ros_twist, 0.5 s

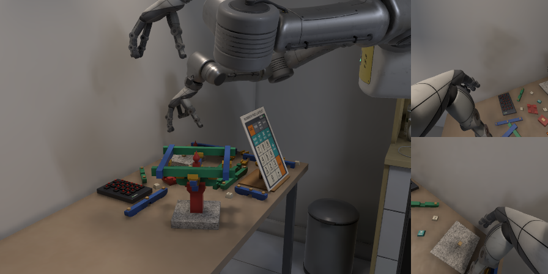R 699 -137 910, -22 5 -97, 95 -21 -22, 104, tips 9 -10 133, 26 112 135, 7 113 135, -11 43 72. L 644 209 1201, 0 0 -100, -100 0 0, 104, tips 9 10 133, 25 -112 135, 6 -113 135, -11 -113 131. Base. Camera 266 1170 1288, 25 -92 -29, -97 -26 0

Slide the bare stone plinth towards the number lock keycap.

right_twist: {linear: {x: 0.018, y: 0.033, z: -0.171}, angular: {x: 0.01, y: 0.04, z: -0.05}}
right_gripper: {position: 0.104}
right_thumb: {thumb_x: 0.000, thumb_y: 0.000, thumb_z: 0.000}
right_index: {index_x: 0.000, index_y: 0.000, index_z: 0.000}
right_middle: {middle_x: 0.000, middle_y: 0.000, middle_z: 0.000}
right_ring: {ring_x: 0.000, ring_y: 0.000, ring_z: 0.000}
left_twist: {linear: {x: 0.000, y: 0.001, z: 0.000}, angular: {x: 0.00, y: 0.00, z: 0.00}}
left_gripper: {position: 0.104}
left_thumb: {thumb_x: 0.000, thumb_y: 0.000, thumb_z: 0.000}
left_index: {index_x: 0.000, index_y: 0.000, index_z: 0.000}
left_middle: {middle_x: 0.000, middle_y: 0.000, middle_z: 0.000}
left_ring: {ring_x: 0.000, ring_y: 0.000, ring_z: 0.000}
cmd_vel: {linear: {x: 0.000, y: 0.000}, angular: {z: 0.000}}
